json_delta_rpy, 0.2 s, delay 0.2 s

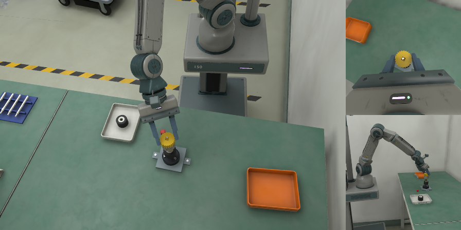R 605 -130 952, 56 24 -80, 39 -92 -1, 45. Camera 994 -4 1702, -53 -13 -84, -11 99 -8

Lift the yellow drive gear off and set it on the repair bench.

{"arm": {"position": {"x": 1.8, "y": -4.7, "z": 20.6}, "grip": 0.32}}
